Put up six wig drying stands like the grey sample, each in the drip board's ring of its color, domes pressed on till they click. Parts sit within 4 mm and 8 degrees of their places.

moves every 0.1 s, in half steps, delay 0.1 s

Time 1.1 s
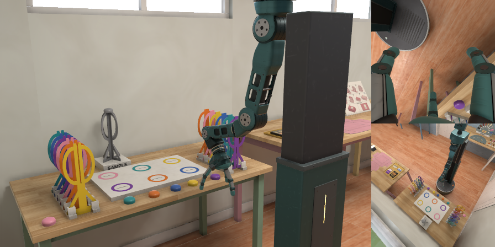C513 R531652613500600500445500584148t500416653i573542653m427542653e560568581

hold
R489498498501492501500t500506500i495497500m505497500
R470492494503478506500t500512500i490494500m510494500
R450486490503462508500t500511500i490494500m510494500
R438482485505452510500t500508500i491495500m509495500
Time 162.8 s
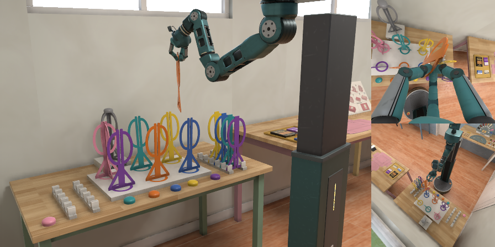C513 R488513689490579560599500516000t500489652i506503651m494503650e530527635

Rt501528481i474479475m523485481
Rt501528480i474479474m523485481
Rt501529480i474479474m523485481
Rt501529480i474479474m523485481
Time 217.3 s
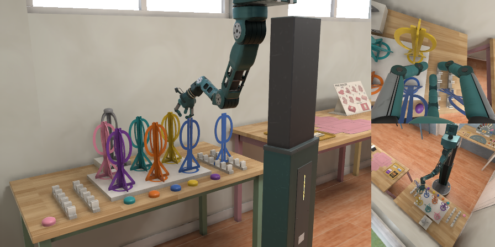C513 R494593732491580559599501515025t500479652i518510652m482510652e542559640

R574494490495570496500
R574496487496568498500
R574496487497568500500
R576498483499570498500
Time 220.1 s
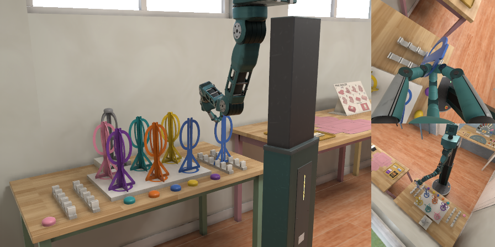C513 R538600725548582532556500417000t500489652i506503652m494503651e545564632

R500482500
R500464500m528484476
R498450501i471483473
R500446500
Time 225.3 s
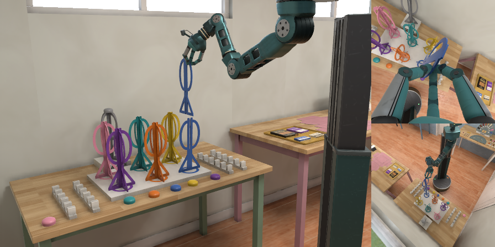C513 R501518694467581549584501554000t500489652i505503651m494503650e555523638

R507506518
hold
hold
hold
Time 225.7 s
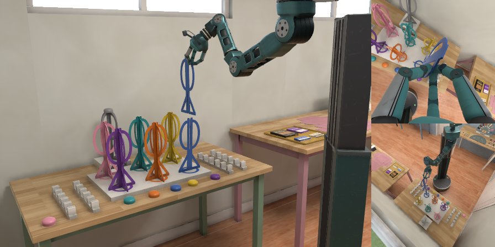C513 R502519696467580549583500556000t500489652i505503651m494503650e556522639

R506510494502498500500
R510518490502496500500
R510526492
R504524498
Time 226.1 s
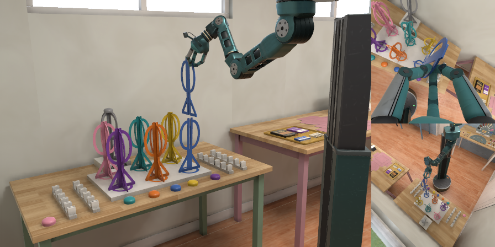C513 R504522695466580549582500557000t500489652i505503651m494503650e558525637

R500526500
R500524500
hold
hold
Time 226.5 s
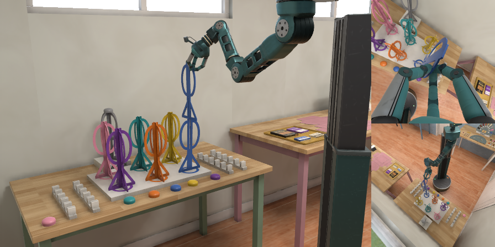C513 R504527695466580549582500557000t500489652i505503651m494503650e559528636

R500500498
R500500498t500528481i472484476
R500504500
R500524500
R500554500
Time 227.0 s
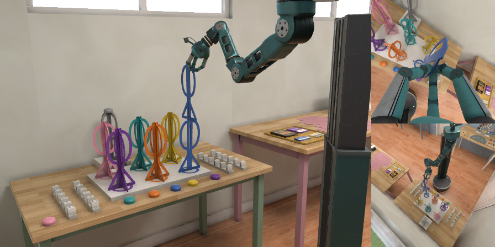C513 R504528695466580549582500557000t500489652i505503652m494503650e559530635

R500582500
R500598500
R500608498
R500606498
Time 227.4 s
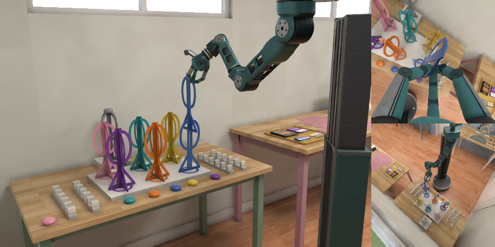C513 R504548695466580549582500557000t500489652i505503652m494503650e562540629

R500598498
R502584500
R502564500
R502546500
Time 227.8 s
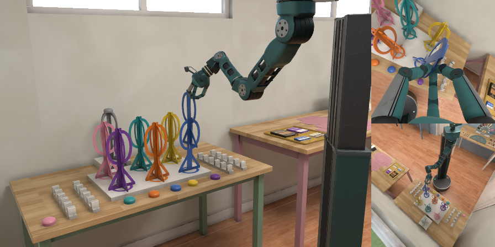C513 R504565695466580549582500557000t500489652i505503652m494503650e565547623

R500530500
R500524498
R500514498
hold
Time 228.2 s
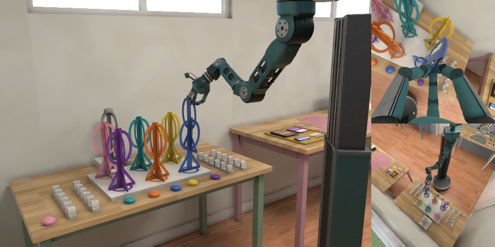C513 R504571695466580549582500557000t500489652i505503652m494503650e566549622

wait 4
R500496500
hold
hold
R502500500
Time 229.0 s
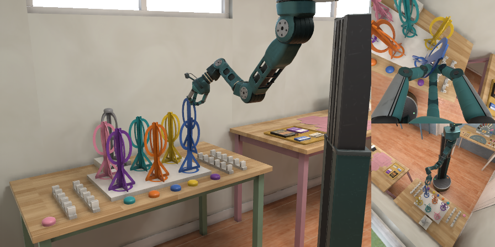C513 R504570695466580549582500557000t500489652i505503652m494503650e566548622

hold
R500504500i472485477
R498524502
R498548502
R498574504
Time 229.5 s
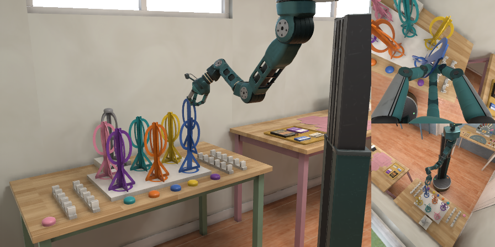C513 R504574695466580549582500557000t500489652i506503652m495503650e566549621

R496588504
R498588504
R498578504
R500558502i473485477m529483474
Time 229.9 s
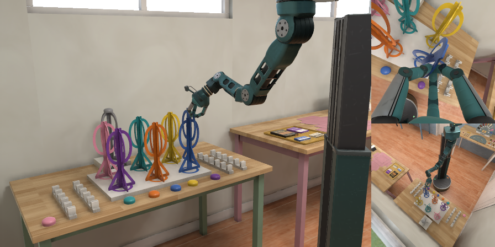C513 R503591696466580549582500557000t500489652i506503652m494503650e567551619

R500540500
R500524498
R500518498
hold
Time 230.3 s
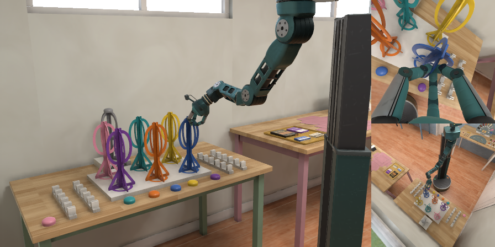C513 R503599696466580549582500557000t500489652i506503652m495503650e567551619

hold
R500500500t500522487i479488485m523487482
R500498500t500508496i492496496m509495495
Rt500499500i501500500m499500500
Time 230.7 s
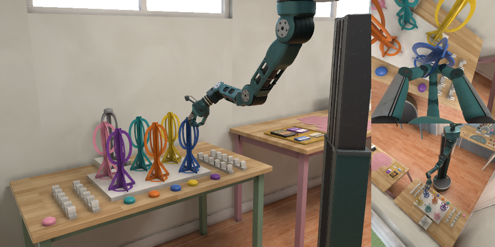C513 R503599696466580549582500557000t500489652i506503652m494503650e567551619

Rt500499500
Rt500499499i501501499m499501499
Rt500499499i502501499m498501499
Rt500496499i506503500m495503500
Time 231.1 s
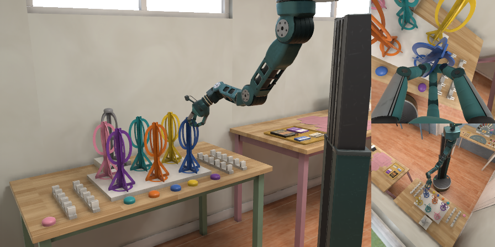C513 R503599696466580549582500557005t500485652i508505652m492505650e567551619

Rt500491499i511506500m491505501
Rt500493501i509505501m492505502
Rt500498501
R500498500t500499501i504502501m495503501
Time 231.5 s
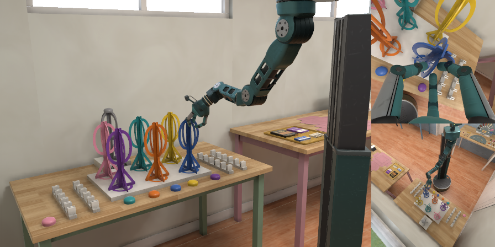C513 R503599696466580549582500557024t500478653i517510652m484509652e567551619

R506488492t500493500i508504500m491505501
R511476484t500487500i512507500m487507500
R529482475494502498500t500484500i515508500m485509500
R547496468488504496500t500485500i514508500m486508500
